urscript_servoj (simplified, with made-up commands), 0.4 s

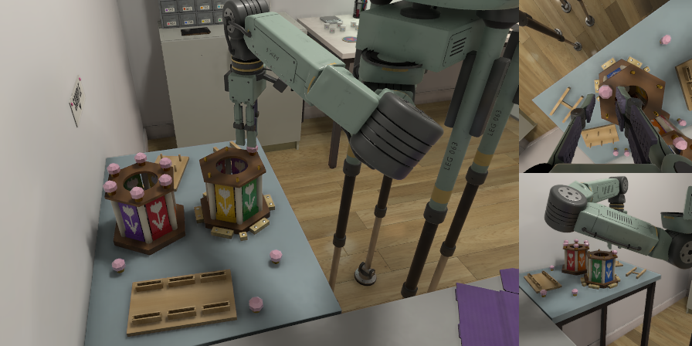R joints -39 105 61 130 59 101 141, 489 -159 186, -1 0 -100, 87 50 -1, 34. Torso joints 617. Base. Camera 958 420 617, -53 -61 -59, -76 66 -1
servoj([-0.6739, 1.8250, 1.0589, 2.2776, 1.0309, 1.7671, 2.4674])
rq_move(184)
set_torso([0.617])
set_base([0.000, 0.000, 0.0000])

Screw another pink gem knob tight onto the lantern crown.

servoj([-0.4932, 1.9443, 1.2246, 2.0392, 1.0821, 1.6918, 2.1878])
rq_move(175)
